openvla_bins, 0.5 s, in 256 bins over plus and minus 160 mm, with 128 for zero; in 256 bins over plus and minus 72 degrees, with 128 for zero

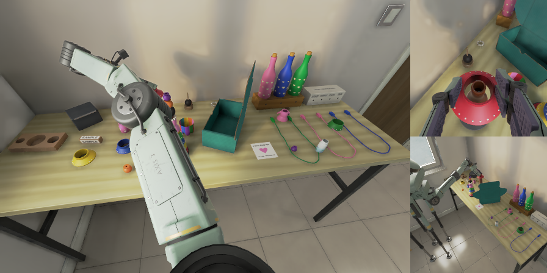R -234 -208 702, 66 14 74, 58 52 -63, 50. Base. Camera 546, 0 -72 -69

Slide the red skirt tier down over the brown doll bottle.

128 183 181 128 128 128 86 128 128 128
